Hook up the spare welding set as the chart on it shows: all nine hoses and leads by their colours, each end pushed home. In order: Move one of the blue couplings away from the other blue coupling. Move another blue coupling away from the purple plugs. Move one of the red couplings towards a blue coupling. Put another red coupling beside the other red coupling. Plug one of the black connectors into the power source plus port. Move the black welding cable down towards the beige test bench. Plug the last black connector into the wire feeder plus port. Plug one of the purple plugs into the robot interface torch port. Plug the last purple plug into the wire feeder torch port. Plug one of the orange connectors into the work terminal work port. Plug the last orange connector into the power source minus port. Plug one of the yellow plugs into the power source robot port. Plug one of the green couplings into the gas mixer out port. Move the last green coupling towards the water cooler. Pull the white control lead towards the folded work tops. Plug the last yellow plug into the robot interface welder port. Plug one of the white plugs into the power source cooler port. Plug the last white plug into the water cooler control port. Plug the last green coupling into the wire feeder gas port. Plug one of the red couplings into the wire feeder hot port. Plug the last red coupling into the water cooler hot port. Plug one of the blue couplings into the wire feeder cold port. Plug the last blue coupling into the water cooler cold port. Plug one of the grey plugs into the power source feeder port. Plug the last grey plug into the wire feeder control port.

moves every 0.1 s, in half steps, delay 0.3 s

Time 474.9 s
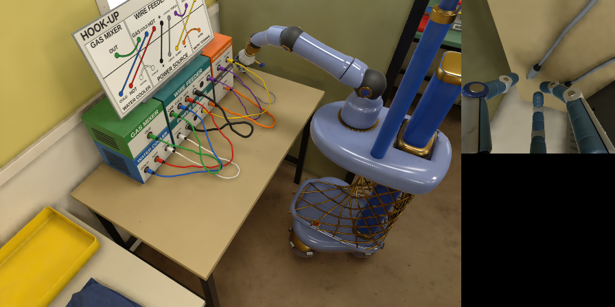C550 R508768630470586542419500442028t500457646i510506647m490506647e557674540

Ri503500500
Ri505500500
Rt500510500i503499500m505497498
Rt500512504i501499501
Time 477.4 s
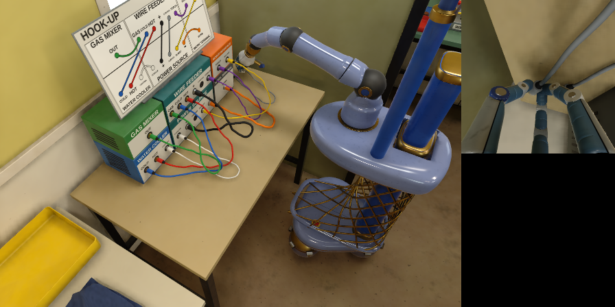C550 R508766631470586542418500442010t500483649i507509646m497510646e557674539

hold
R513476495
R528448487502498502500
R540424480504496502500
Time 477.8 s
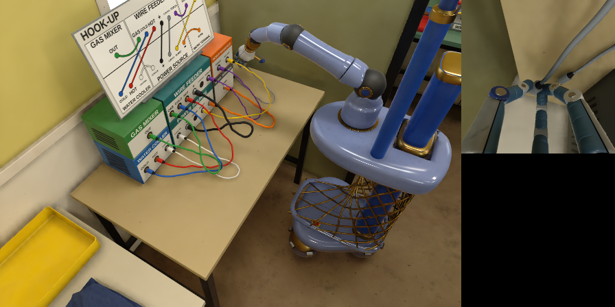C550 R508760631470586542418500442009t500483649i507509646m497510646e557670538

R547410477506496503500
R549406477506496503500
R551406475504496502500e546414465
R551404475504496502500i467474465m532472463e548420461
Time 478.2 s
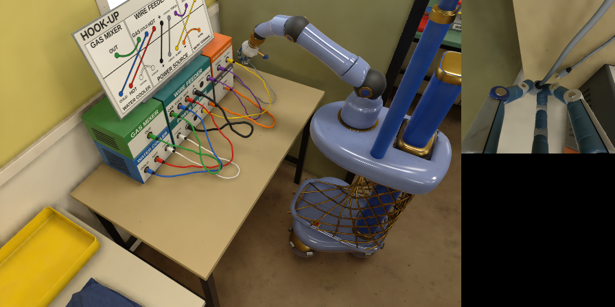C550 R513750628468584543419500441009t500483649i507509646m497510646e561658535

R549404471504496502500e553424457
R552400467504496504500e559426452
R554396463506494505500
R554392459506494505500
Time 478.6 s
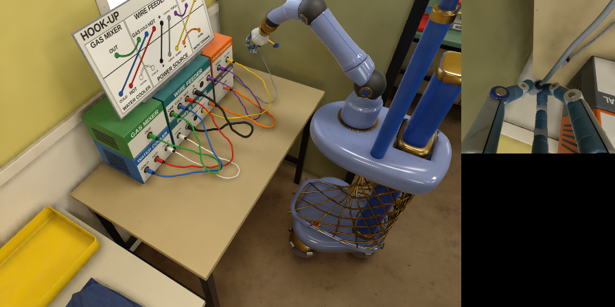C550 R524730623465581546421500439009t500483649i507509646m497510646e572638528

R553392457506496505500
R553392457506496505500
R555392457506494505500t500537476i467473464m532471463
R555390457506494505500
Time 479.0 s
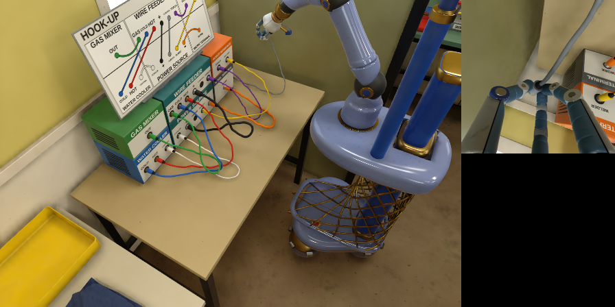C550 R535707615459578548424500436009t500483649i507509646m497510646e587622517

R550390459506496505500
R544394466504496504500
R539400474504496504500
R530406481506496505500
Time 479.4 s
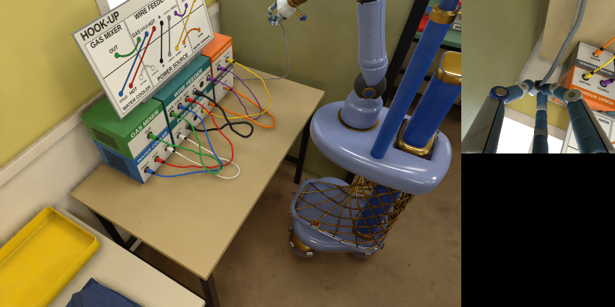C550 R545686606455574550426500433009t500483649i507509646m497509646e609612504

R524408484506498505500
R519408488506498505500
R515410491506496505500e537504496
R513410491506496505500
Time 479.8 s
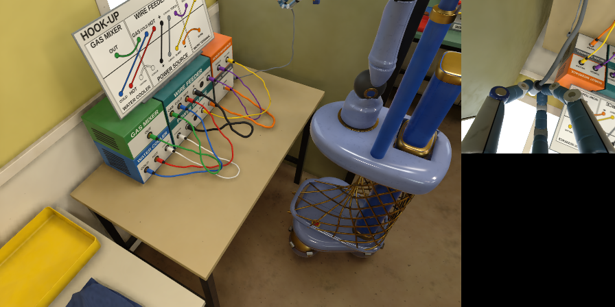C550 R555662599450569552428500430009t500483649i507509646m497509646e630610498

R513412491503496506500
R513422493503496506500
R511436495504498504500
R506462497
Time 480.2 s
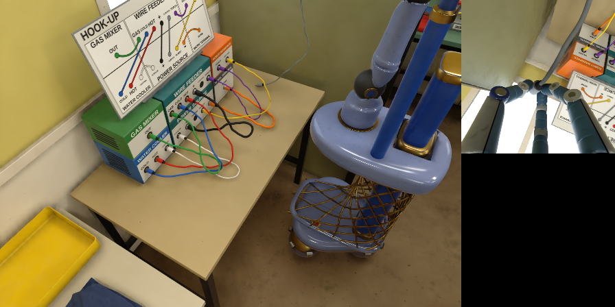C550 R558644597447565553430501429009t500483649i507509646m497509646e638611497

R500486498
hold
hold
hold
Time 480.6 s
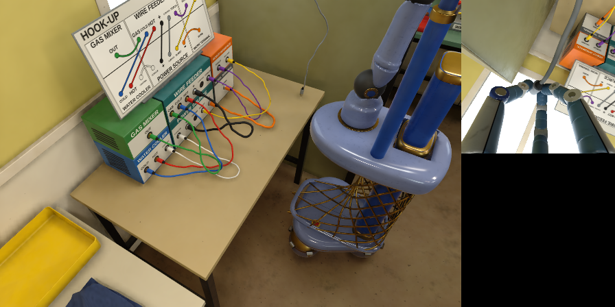C550 R560629595443562554431500428009t500483649i507509646m497509646e640611496

hold
hold
hold
hold
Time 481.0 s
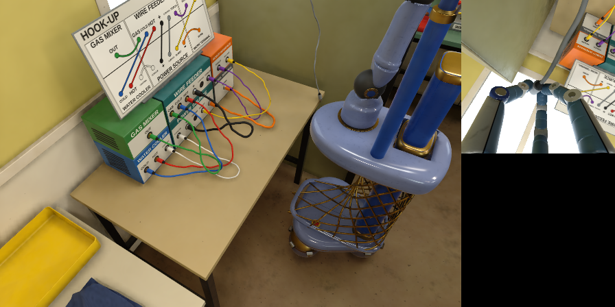C550 R560628595443562554431500428009t500483649i507509646m497509646e640611496

hold
hold
hold
Ri467473463m531470463
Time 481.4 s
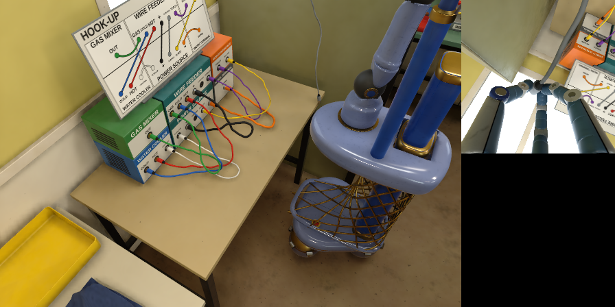C550 R560628595443562554431500428009t500483649i507509646m497509646e640611496

hold
hold
hold
hold
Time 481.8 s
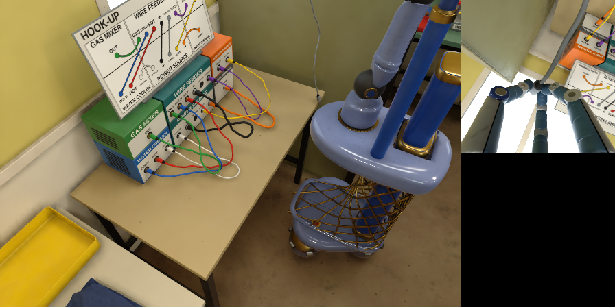C550 R560628595443562554431500428009t500483649i507509646m497509646e640611496

hold
R482500516502498500500
R462502534502496500500
R449506545500494500500
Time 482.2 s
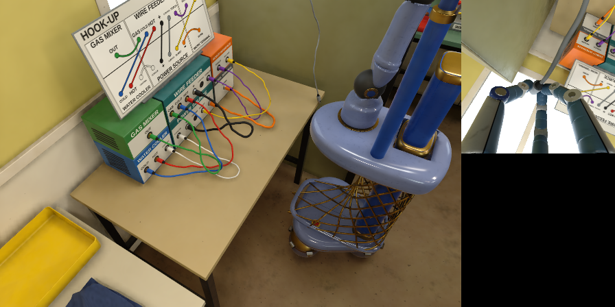C550 R560628595443562554431500428009t500483649i507509646m497509646e640611496

R447504547500494500500
R447502547502496500500
R443504544502496500500
R443510524500494500500
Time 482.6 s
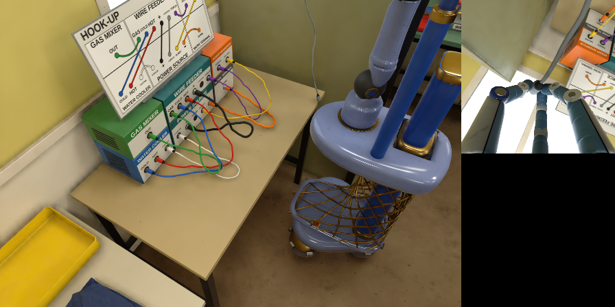C550 R555629600442562553432500426009t500483649i507509646m497509646e629610500

R446514496500494500500
R464514460500496500500
R479516431500496500500
R490516421500496500500
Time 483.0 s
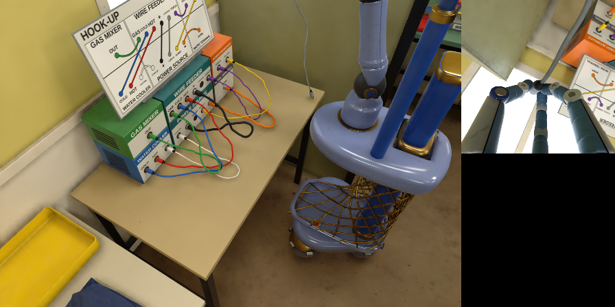C550 R541630609440562550436501423009t500483649i507509646m497509646e606612504

R492520423498496498500
R488522424496496498500
R486524424496496498500
R488528422496496496500t500536476i468473463m530470464
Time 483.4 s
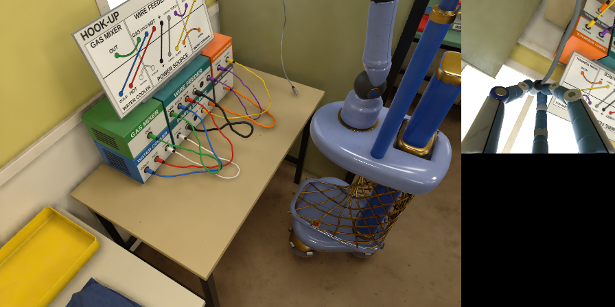C550 R535634597439562548439501421009t500483649i507509646m497509646e617610500

R486532424496496496500
R481540428497496494500
R479546427495494493500
R479550429495494493500
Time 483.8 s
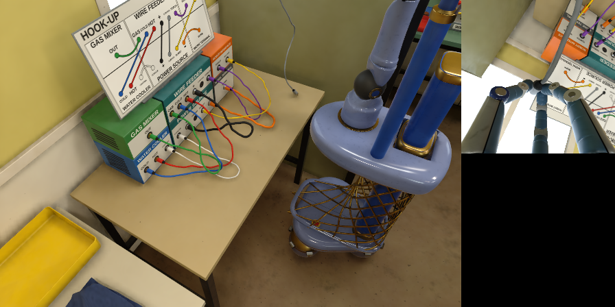C550 R532639580438564546441500419009t500483649i508509646m498509646e632610500

R479552431495494493500
R477556433493494493500
R474558437493496493500t500538476i468474465m529470465
R474560441490496495500
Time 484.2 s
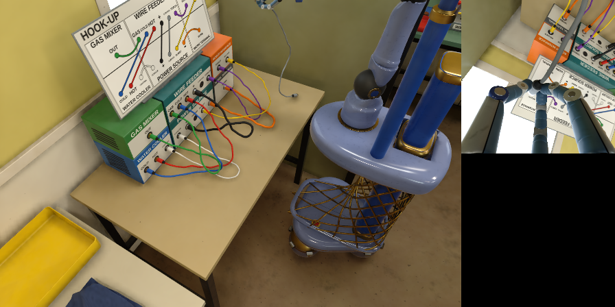C550 R528649564439568542444501417009t500482649i508508646m498508646e636611498

R472562443486496497500
R469564451482498498500
R466566458478498502500
R466568464476500503500
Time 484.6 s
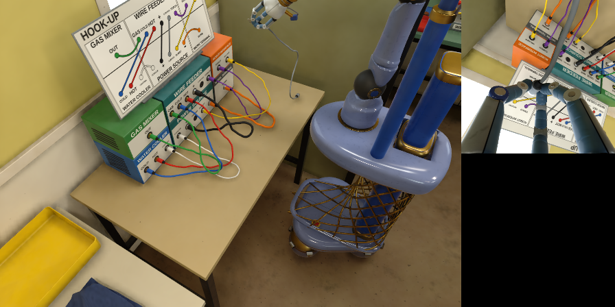C550 R522662550441572537446499416009t500482649i508507646m498508646e634610497

R465570468473500505500
R463572470471500507500
R462570474469502509500
R464570476469504509500
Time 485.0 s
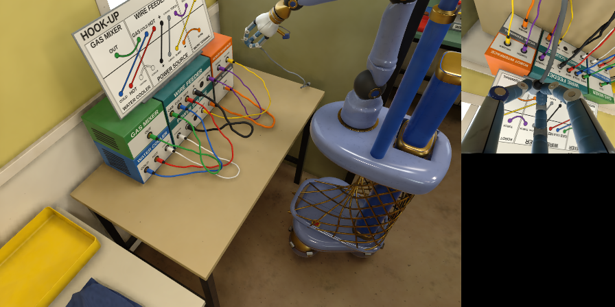C550 R516675541441576526447488416009t500482649i508507646m498508646e626610497

R464568478471502509500
R468562481475502509500
R471550485479502510500m527470466
R483528492487502507500
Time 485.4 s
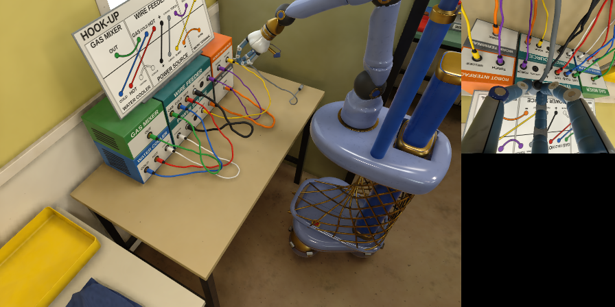C550 R506693534437577509446465423009t500481649i508507646m498508646e612611496

R494508497496500504500
hold
hold
hold
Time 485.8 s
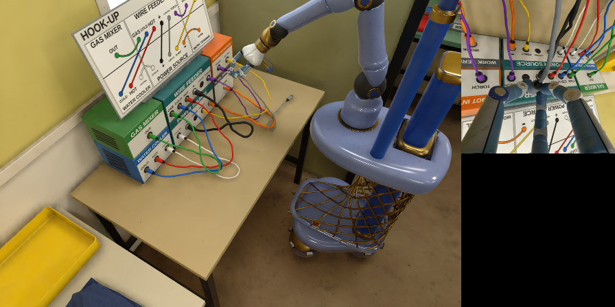C550 R500704530433574499447451431009t500481649i508507646m498508646e601613496

hold
hold
R500528496502500498500
R499560490504502496500
